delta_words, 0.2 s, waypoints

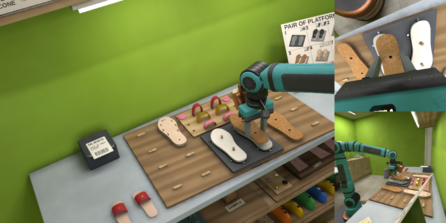R 204 844 993, -1 100 0, -93 -1 -37, 51. Camera 1746, -8 58 81, 99 13 0

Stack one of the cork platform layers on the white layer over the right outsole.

R right 14 down 7 away 7 tipaway 0 close 10
